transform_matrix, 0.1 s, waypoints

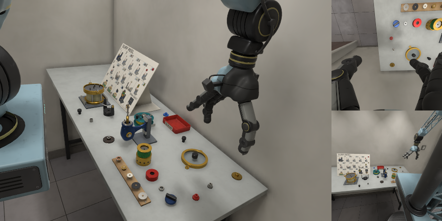R 598 -97 286, 0 0 -100, -4 100 0, 122, tips 0 -75 176, 30 122 160, 0 70 178, -30 122 160. Camera 199 -487 603, 43 77 -47, 90 -43 11
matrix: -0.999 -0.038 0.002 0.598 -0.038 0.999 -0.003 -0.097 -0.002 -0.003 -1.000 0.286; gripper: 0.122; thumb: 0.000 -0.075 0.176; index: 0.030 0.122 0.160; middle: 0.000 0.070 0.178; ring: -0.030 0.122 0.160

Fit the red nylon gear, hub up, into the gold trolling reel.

matrix: -0.995 -0.100 0.001 0.590 -0.100 0.995 0.005 -0.079 -0.002 0.004 -1.000 0.175; gripper: 0.095; thumb: 0.000 -0.064 0.176; index: 0.030 0.124 0.157; middle: 0.000 0.052 0.178; ring: -0.030 0.124 0.157
